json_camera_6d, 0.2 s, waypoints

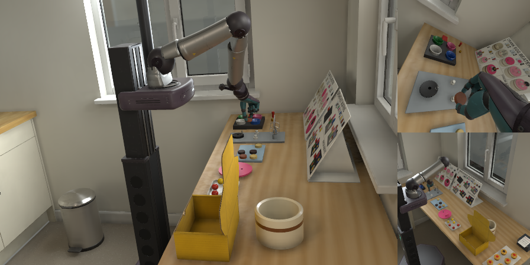R 248 -74 1958, 9 94 32, 65 -30 70, 16, tips 15 26 125, 15 69 125, 7 44 68, -10 41 61, -22 40 55. Base. Camera 719, -10 -94 -32
{"arm": {"position": [0.248, -0.074, 1.958], "rotation": [-0.753, -0.144, 0.642, 0.651, -0.301, 0.696], "gripper": 0.016, "thumb": [0.015, 0.026, 0.125], "index": [0.015, 0.069, 0.125], "middle": [0.007, 0.044, 0.068], "ring": [-0.010, 0.041, 0.061], "little": [-0.022, 0.040, 0.055]}, "base": [0.000, 0.000, 0.000]}

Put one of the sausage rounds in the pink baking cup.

{"arm": {"position": [0.261, -0.102, 2.005], "rotation": [-0.880, -0.070, 0.469, 0.464, -0.328, 0.822], "gripper": 0.001, "thumb": [0.015, 0.030, 0.124], "index": [0.016, 0.065, 0.125], "middle": [0.007, 0.044, 0.069], "ring": [-0.010, 0.041, 0.061], "little": [-0.021, 0.040, 0.055]}, "base": [0.000, 0.000, 0.000]}
